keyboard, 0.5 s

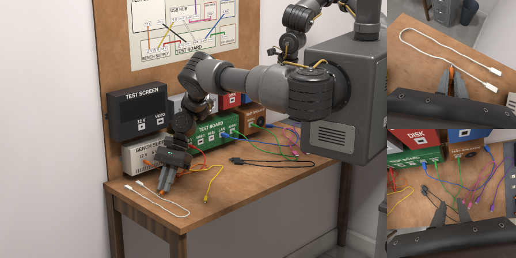R 279 565 1839, -18 97 18, 69 0 72, 26. L -111 762 1549, -32 82 -48, -83 0 56, 13. Base. Camera 780, -1 35 94, 100 2 0

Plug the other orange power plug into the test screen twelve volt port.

L> f8 x4
